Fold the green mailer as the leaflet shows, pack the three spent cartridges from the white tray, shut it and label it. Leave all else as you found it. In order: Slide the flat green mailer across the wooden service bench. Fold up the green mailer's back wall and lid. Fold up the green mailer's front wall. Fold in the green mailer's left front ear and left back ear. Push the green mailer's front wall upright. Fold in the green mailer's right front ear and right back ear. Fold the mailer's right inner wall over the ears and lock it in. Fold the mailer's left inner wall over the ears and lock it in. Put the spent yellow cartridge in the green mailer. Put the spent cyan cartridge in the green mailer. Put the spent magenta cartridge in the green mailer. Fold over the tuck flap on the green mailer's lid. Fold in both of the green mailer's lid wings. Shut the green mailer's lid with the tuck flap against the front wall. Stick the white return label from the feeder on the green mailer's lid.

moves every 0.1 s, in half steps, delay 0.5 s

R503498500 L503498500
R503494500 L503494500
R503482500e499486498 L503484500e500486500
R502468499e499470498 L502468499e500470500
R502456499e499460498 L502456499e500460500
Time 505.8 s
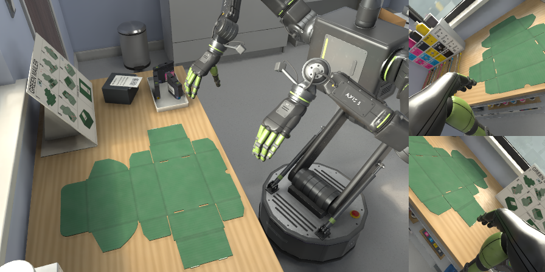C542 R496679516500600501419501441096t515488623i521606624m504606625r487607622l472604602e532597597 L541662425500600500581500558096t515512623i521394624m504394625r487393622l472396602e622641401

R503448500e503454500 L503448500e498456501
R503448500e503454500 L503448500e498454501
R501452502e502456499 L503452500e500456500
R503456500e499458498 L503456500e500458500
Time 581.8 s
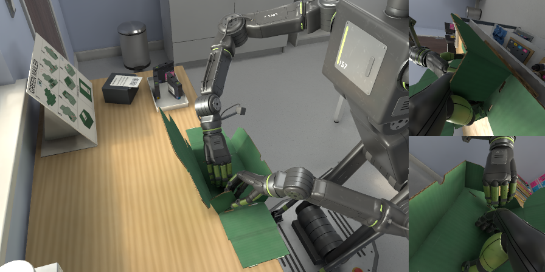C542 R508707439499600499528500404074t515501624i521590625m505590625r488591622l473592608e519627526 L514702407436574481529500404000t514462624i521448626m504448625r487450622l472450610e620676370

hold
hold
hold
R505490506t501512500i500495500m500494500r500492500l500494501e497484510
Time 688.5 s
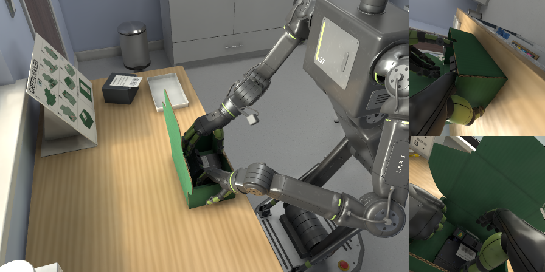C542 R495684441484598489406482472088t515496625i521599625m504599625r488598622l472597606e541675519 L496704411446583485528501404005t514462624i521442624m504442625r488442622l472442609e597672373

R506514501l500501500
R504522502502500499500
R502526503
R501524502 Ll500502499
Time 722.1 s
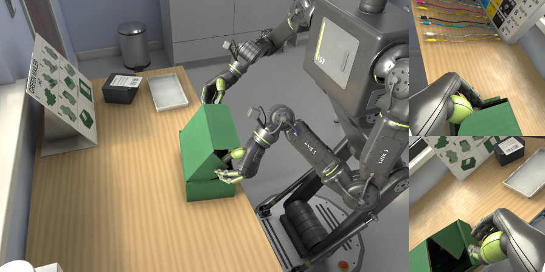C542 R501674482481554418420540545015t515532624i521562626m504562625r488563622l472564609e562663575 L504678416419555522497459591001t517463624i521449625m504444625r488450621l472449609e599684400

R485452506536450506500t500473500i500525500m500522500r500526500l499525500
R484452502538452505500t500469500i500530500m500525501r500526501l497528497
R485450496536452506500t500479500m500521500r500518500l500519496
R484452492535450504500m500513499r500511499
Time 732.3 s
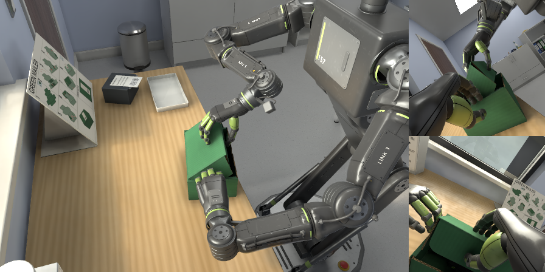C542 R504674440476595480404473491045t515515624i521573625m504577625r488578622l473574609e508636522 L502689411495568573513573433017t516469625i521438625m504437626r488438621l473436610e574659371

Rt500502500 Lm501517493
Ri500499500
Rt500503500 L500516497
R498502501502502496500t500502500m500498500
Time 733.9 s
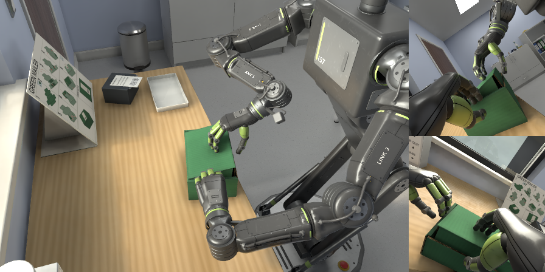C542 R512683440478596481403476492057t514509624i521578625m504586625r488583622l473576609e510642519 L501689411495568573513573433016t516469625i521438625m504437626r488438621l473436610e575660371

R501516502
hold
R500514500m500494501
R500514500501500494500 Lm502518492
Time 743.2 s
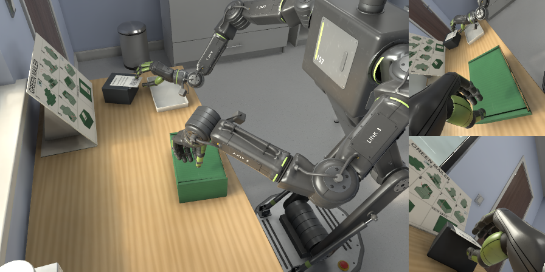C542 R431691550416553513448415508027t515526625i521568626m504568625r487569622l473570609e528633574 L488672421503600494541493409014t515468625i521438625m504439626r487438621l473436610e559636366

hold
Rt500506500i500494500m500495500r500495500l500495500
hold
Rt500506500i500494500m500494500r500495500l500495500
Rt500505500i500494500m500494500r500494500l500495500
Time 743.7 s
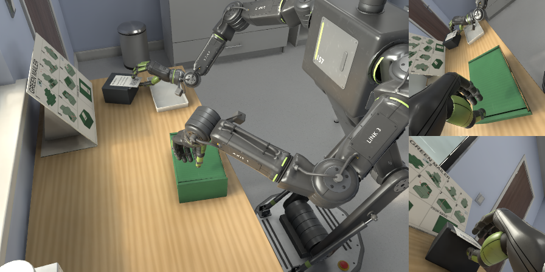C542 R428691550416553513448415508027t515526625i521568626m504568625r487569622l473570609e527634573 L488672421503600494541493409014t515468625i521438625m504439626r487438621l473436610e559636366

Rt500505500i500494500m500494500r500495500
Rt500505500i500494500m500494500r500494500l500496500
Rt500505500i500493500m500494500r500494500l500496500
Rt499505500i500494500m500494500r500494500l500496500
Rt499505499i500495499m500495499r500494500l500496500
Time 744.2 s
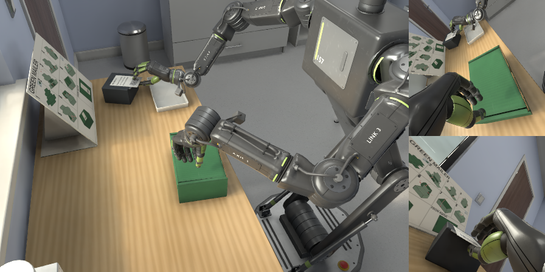C542 R428691550416553513448415508015t515532625i521562626m504562626r487563622l473565609e527634573 L488672421503600494541493409014t515468625i521438625m504439626r487438621l473436610e559636366

Rt500505498i500495498m500499499r500492500l500490500
Rt501513495i499492497m500497498
Rt502520492i499489495m500496497r501496498
Rt502521491i499489495m500495497r502495498
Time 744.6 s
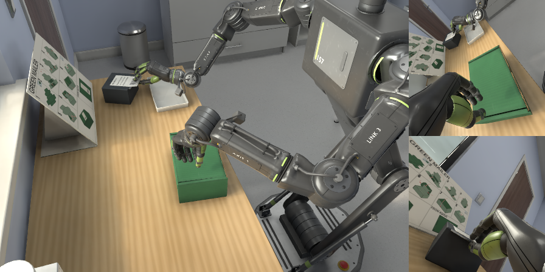C542 R428691550416553513448415508001t516538625i521554626m504555626r487556622l473560609e527634573 L488672421503600494541493409014t515468625i521438625m504439626r487438621l473436610e559636366

Ri499489496
Rt502519492i499488495r501495498
Rr501494497
hold
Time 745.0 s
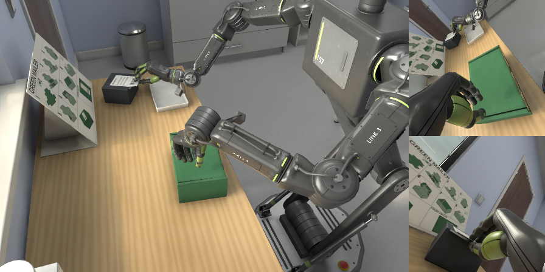C542 R428691550416553513448415508000t515539624i521552626m504553625r486551623l472550609e527634573 L488672420503600494541493409014t515468625i521438625m504439626r487438621l473436610e559636366

R503496498501500504500
R502488499501500512500
R500480497501500514500
R500472497500500517500e494500492
R502466499503500518500m501497499r500499500e493498493
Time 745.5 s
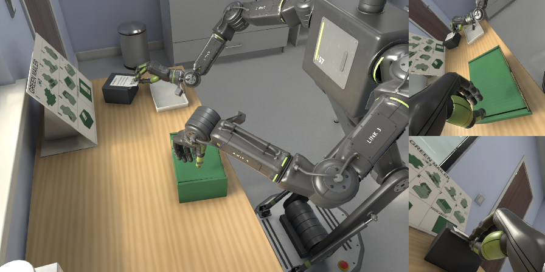C542 R428691550416552513448415508000t516540624i522552626m504552624r487551622l473549609e527634573 L488672421503600494541493409014t515468625i521438625m504439626r487438621l473436610e559636366

R503458498503500518500
R504452499503500518500t501513495i498490496
R506448498502500513500t501510497i498491497
R510444497503500510500
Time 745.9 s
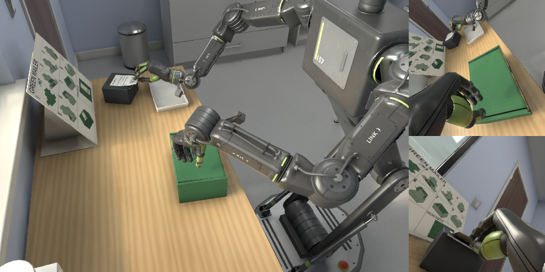C542 R428688550412545514455411507000t516541624i522551626m504552624r488547621l473549609e527635572 L488672421503600494541493409014t515468625i521438625m504439626r487438621l473436610e559636366

R515438497503500510500
R515448497501500509500
R509472499
hold
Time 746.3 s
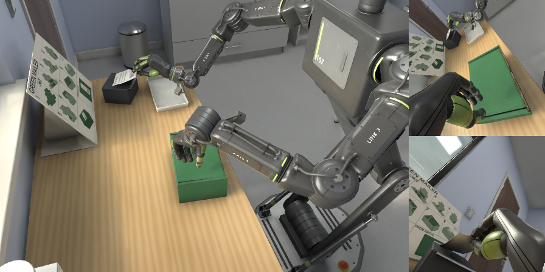C542 R428678550407533514468406505000t516542623i522551626m504553625r488547621l473549609e527633573 L488672421503600494541493409014t515468625i521438625m504439626r487438621l473436610e559636366

Ri498491496 L502498499
hold
hold
hold
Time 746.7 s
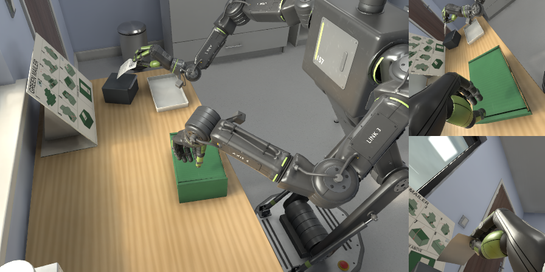C542 R430668550405528515473404504000t516542624i522551626m504553625r488547621l473549609e529630576 L488672421503600494541493409014t515468625i521438625m504439626r487438621l473436610e559636366

hold
R503498498
hold
hold
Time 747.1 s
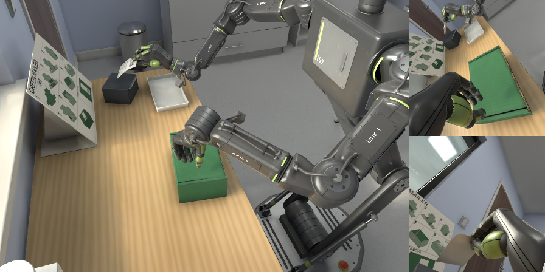C542 R430668550405528515473404504000t515542624i521551626m504553625r488547621l473549609e529629576 L488672421503600494541493409014t515468625i521438625m504439626r487438621l473436610e559636366

hold
R538490470500494503500
R571482441501488504500e512488516
R581480432501486504500t502511496r500499500e511488515
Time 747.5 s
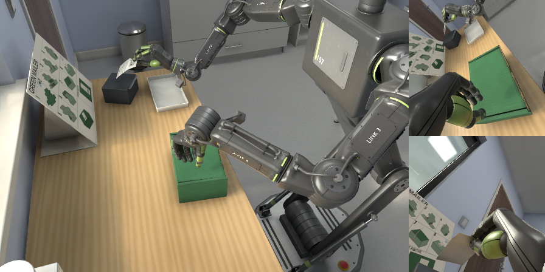C542 R430668550405528515473404504000t515542624i521552626m504553625r488547621l473549609e529629576 L488672421503600494541493409014t515468625i521438625m504439626r487438621l473436610e559636366

R577482429501486504500t502513495i499490496m500495498
R575488426501486504500t502515493i499489495m500494497
R572490426500486507500t503516493i499488495r500499499
R568492424500486507500
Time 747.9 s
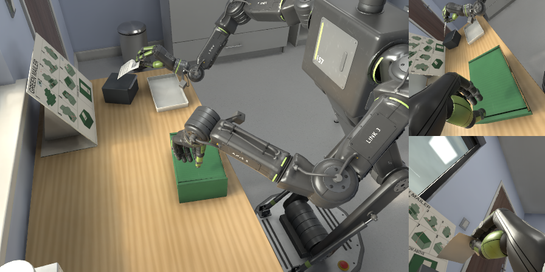C542 R435667545404527512474404504000t515542624i521551626m504553625r488547621l473549609e530629577 L488672421503600494541493409014t515468625i521438625m504439626r487438621l473436610e559636366

R567494422501486504500e489514485
R564494422501486504500e485516479
R562494421500486507500e484522474
R559498418501486504500e482528468
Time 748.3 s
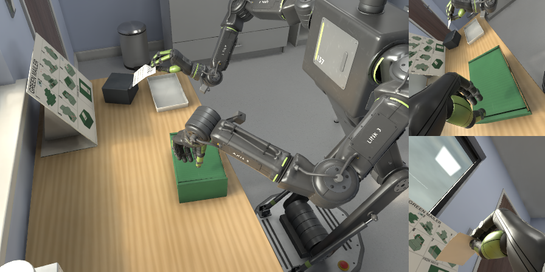C542 R452664530403524502476403501000t515543623i521552626m504553625r488546621l473549609e532628580 L488672421503600494541493409014t515468625i521438625m504439626r487438621l473436610e559637366

R557500415501488504500e478532462
R555500406501492504500t502512495i499489495e478546449
R556502396501496504500t501509497i499491496m501495498r500501501e494572440
R557504387e511594430
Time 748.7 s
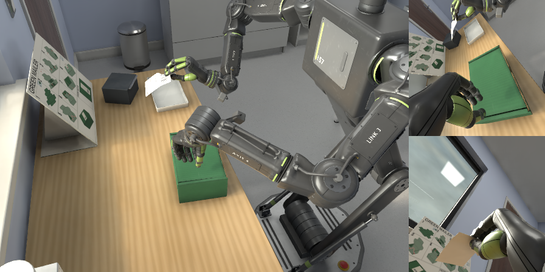C542 R466663513402520492480402499000t516543623i521552626m504553625r488545620l473549609e531631577 L488672421503600494541493409014t515468625i521438625m504439626r487438621l473436610e559636367

R558510382500500503500t501510496i498491496e520600419
R556512383498500504500i499491497e519590407
R551512387499498506500m500496498e523576405
R545514398t502510497r500499500e527564411
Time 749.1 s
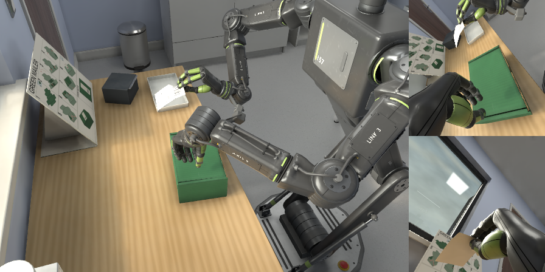C542 R478663493403517485484401497000t516542623i522551625m504553625r488545620l473549609e526639569 L488672421503600494541493409014t515468625i521438625m504439626r487438621l473436610e559637367

R540518415500500503500t502511496i499491496e523546419
R530520439500500503500t502510497
R518524460500498503500
R504536482500498503500
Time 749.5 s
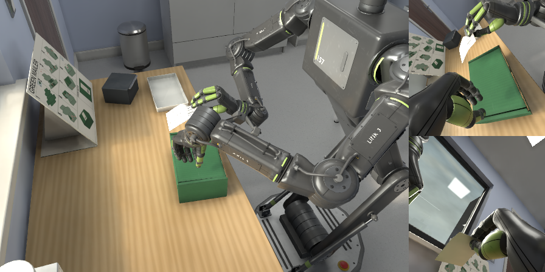C542 R490665468402514485486401498000t515542623i521551626m504553625r488546621l473549609e530659551 L488672420503600494541493409014t515468625i521438625m504439626r487438621l473436610e559636367

R498544497
R498528501t501510496
R501508502
hold
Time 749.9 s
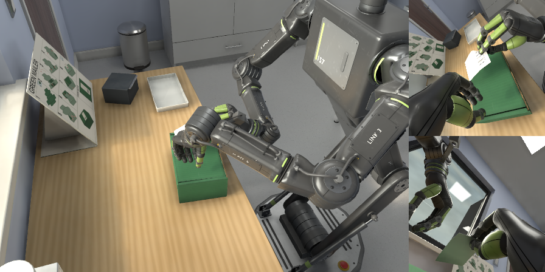C542 R497669451402511485489401498000t516542624i522551625m504553625r488545621l473549609e535670534 L488672420503600494541493409014t515468625i521438625m504439626r487438621l473436610e559636367

hold
hold
hold
R500498503
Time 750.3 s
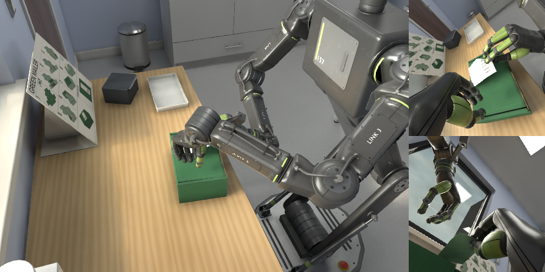C542 R497676449402510484490400499000t516542624i522551625m504553625r488545621l473549609e537672530 L488672420503600494541493409014t515468625i521438625m504439626r487438621l473436610e559636367

hold
R500498503
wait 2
R503504498m501495497 L500488524501510492500
R505508496 L497480547502518486500
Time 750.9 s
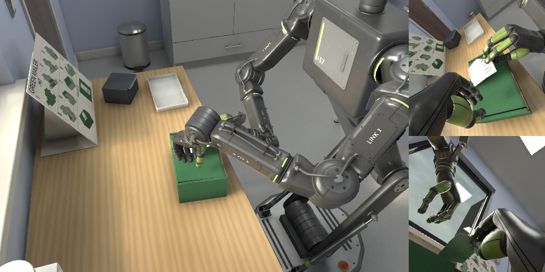C542 R497676449402510484490401498000t516542624i522551625m504553625r488545621l473549609e537672530 L488672420503600494541493409014t515468625i521438625m504439626r487438621l473436610e559636367

R504512499500502497500 L494488556503514490500
R504514502501502494500 L494506553
R508514501502500489500 L496518552e481502528
R510512500502498486500 L496522552500500500500
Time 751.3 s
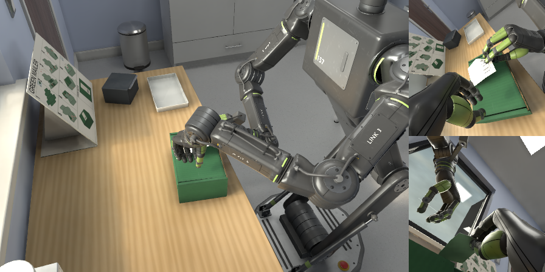C542 R496676450402510484490401498000t516542624i522551625m504553625r488545621l473549609e537672530 L488672421503600494540493409014t515468625i521438625m504439626r487438621l473436610e559636367

R508510501503500480500 L494526553500500500500
R507506503504500475500 L494532553
R506502501503500483500 L496520535
R503500500501500494500
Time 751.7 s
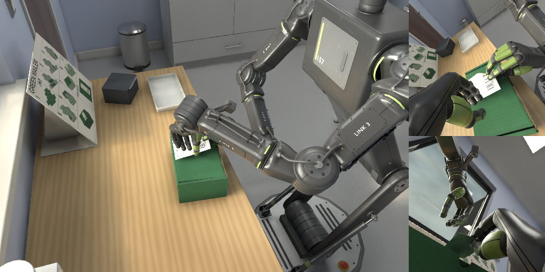C542 R497680449402513485487401498000t516542624i522551625m505553625r488545621l473549609e539673529 L487672432509599495532492406014t515468625i521438625m504439626r487438621l473436610e552635375

hold
L503498498
hold
hold
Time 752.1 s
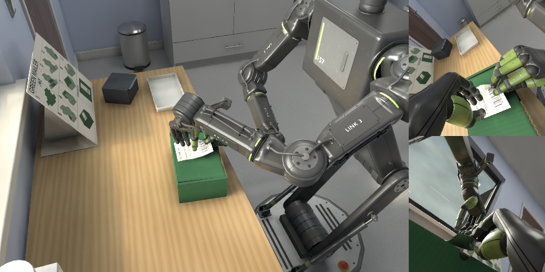C542 R499682449405529485472404495000t516541624i522551625m505553625r488545621l473549609e540674531 L485678444510599495532492405014t515468625i521438625m504439626r487438621l473436610e548637382

R505498504500502500500 L504504502
R506498505500506500500 L504510502
R508498504498506501500 L504512502
R507498503500504503500e497500492 L506510501
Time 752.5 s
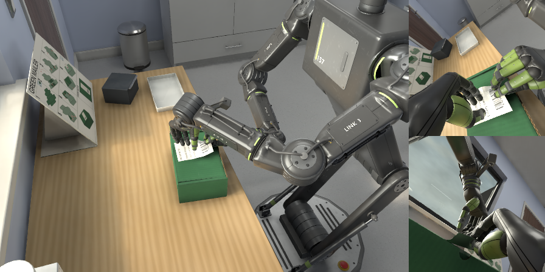C542 R499683449406530485471404495000t516541624i522551625m505553625r488545621l473549609e540674532 L485678444509599495532492406014t515468625i521438625m504439626r487438621l473436610e548637383

R504498502501504502500 L504506502
hold
hold
hold
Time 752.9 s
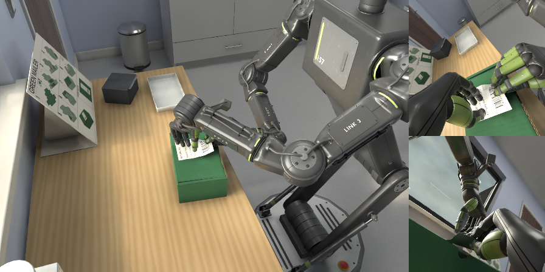C542 R499683450405530488471404496000t516541624i522551625m505553625r488545621l473549609e541674531 L485680444509599495532492406014t515468625i521438625m504439626r487438621l473436610e548638383

hold
hold
R504498499
hold
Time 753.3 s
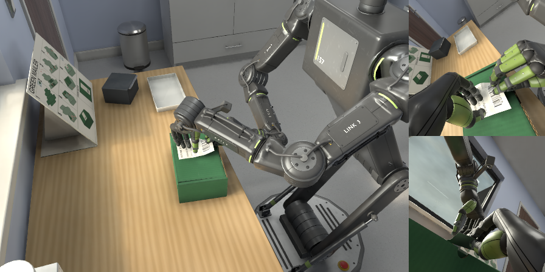C542 R500683450405529490471404497000t516541624i522551625m505553625r488545621l473549609e541675530 L485681444509599495532492406014t515468625i521438625m504439626r487438621l473436610e549639383

hold
hold
L502508499
L502518499498502501500
L503522500
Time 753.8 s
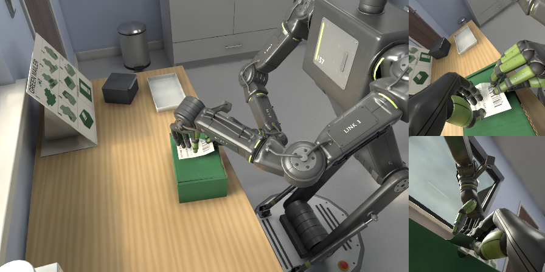C542 R500683450405529490471404497000t516541624i522551625m505553625r488545621l473549609e541675530 L485681444509599495532492406014t515468625i521438625m504439626r487438621l473436610e549639383

L503518500
Rt502511496 L504520499
Rt502514495i498489496r500499499 L506522498
Rt502516494i498488495 Lm500498500
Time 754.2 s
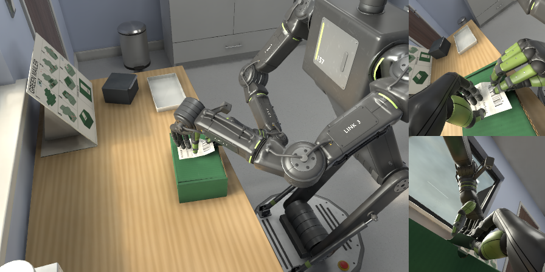C542 R500683450405529490471404497000t516541624i522551625m505553625r488545621l473549609e541675530 L485683444509599495532492406014t515468625i521438625m504439626r487438621l473436610e549639383

Rt501517494 Li500495502
Rr501498499 Lt501500500i499494503m500497501
Rt501518493 Li499493503
R501498502500500500500 L504520495
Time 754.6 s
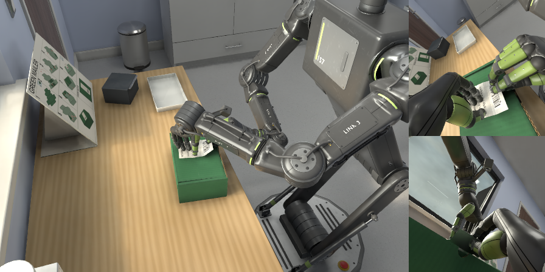C542 R500683450405529490471404496000t517541624i522551626m505552624r488546621l473549609e541675530 L485685445508600495531493405011t515468625i521442624m504440625r487438621l473436610e549641384

Li500491503m500497502
Li500490503
Li500489503
Rt501515494i500490496 Li500488503
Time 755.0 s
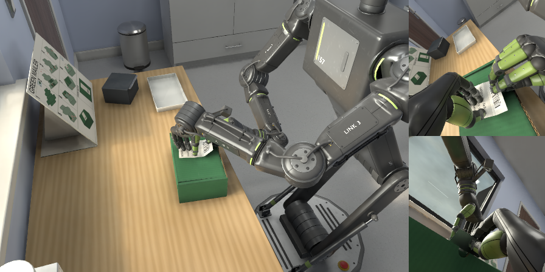C542 R500683450405529490471404496000t516540624i520551626m505551624r487546621l473549609e541675530 L485685445508600495531493405012t515468625i521443624m504440624r487438621l473436610e549641384

R501496502t500506498i500496498m500499499r500499499 Li500487503
R501492502499500498500t500499500i500501500m500501500r500501500l500501500 Li500486503m500496502
R500492500t500497500i500503500m500503500r500503500l500503500
R500494500500500497500t500496500i500505500m500505500r500505500l499505500 Li501485503
Rt499488499i499517500m500513500r499521500l499520501
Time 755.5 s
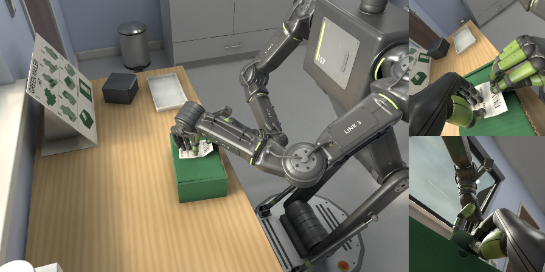C542 R500683450405529490471404496000t516541624i520551626m505552624r488546621l473549609e541675530 L485685445508600496531493405012t515468625i521443625m504439625r487438621l473436610e549641384

R501496502502500499500t499487499i500513500m500512501r500517500l500517500 Li501486503
R498496501502500496500t498488499r501511500 Li501486502
Rt498492499m499504501r501504500l501504499 Li501485502m499496503
Rt498493500r500502500
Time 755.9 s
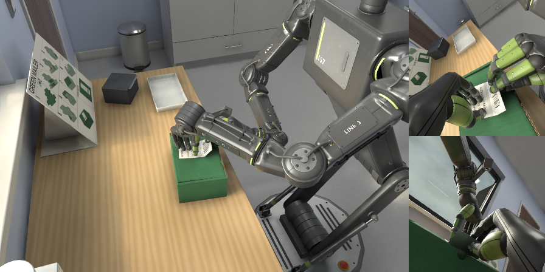C542 R500682450405531490469405496004t517535625i521554625m505554624r488549621l473552609e541675530 L485685445508600495531493405013t515468625i521441625m504439624r487438621l473436610e549641384

R500500503502500496500
hold
Rt498495501
Li501490503
